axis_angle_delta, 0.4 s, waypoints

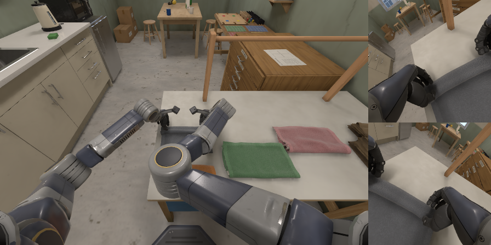R 595 -93 844, -7 15 -99, 100 1 -7, 32, tips 15 25 124, 21 71 125, 4 73 125, -13 71 122, -27 73 109. L 595 91 844, -7 -16 -98, -100 -1 8, 20, tips 16 -34 122, 21 -66 124, 4 -71 125, -12 -69 122, -27 -71 109. Base. Head 0 48. Camera 113 1 1416, 67 0 -74, 0 -100 0

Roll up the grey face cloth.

right position: 1.8 0.0 -0.4; rotation: 0.00 1.00 0.00 3.2; gripper: 3.6; thumb: 0.0 -0.3 0.0; index: 0.0 0.2 0.0; middle: 0.0 -0.1 0.0; ring: 0.0 0.2 0.0; little: 0.0 0.1 0.0
left position: 1.8 0.0 -0.4; rotation: -0.02 1.00 -0.02 4.0; gripper: 3.6; thumb: -0.1 1.3 0.3; index: 0.0 -0.6 0.1; middle: 0.0 -0.1 0.1; ring: 0.0 -0.3 0.0; little: 0.0 -0.3 0.0
base: 0.0 0.0 0.0
head: 0.1 0.0
